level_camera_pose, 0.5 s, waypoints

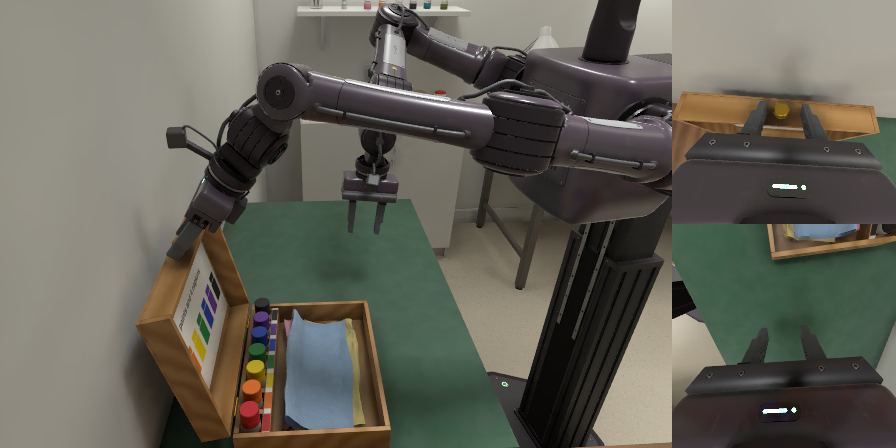R 63 509 872, -9 100 0, -100 -9 -3, 46. L -233 377 601, -62 79 -3, -6 0 100, 49. Base. Camera 681, 0 50 87, 100 -1 0
R516627468491600500400491497046 L442594400438579497494500600049 B500500500

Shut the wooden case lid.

L442594399438579497494500600042
